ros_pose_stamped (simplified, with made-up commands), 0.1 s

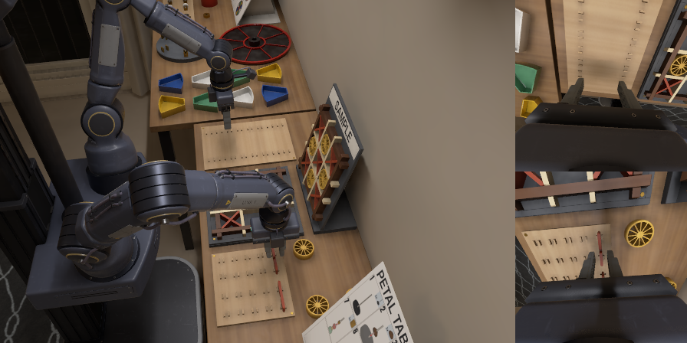R 479 -198 53, 0 0 -100, 100 0 0, 22. L 401 274 112, 0 0 -100, 4 -100 0, 64. Base. Camera 372 -904 1073, 7 69 -72, 99 -13 -3
right_pose: {position: {x: 0.4787, y: -0.1983, z: 0.0527}, orientation: {x: 0.706, y: 0.708, z: 0.003, w: 0.000}}
right_gripper: {position: 0.0219}
left_pose: {position: {x: 0.4010, y: 0.2739, z: 0.1118}, orientation: {x: -1.000, y: -0.022, z: 0.001, w: 0.001}}
left_gripper: {position: 0.0638}
base: {forward: 0.0000, left: 0.0000, turn_left: 0.000}

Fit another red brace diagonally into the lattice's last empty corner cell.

right_pose: {position: {x: 0.4787, y: -0.1981, z: 0.0494}, orientation: {x: 0.706, y: 0.708, z: 0.003, w: 0.000}}
left_pose: {position: {x: 0.4011, y: 0.2740, z: 0.1118}, orientation: {x: -1.000, y: -0.022, z: 0.001, w: 0.002}}
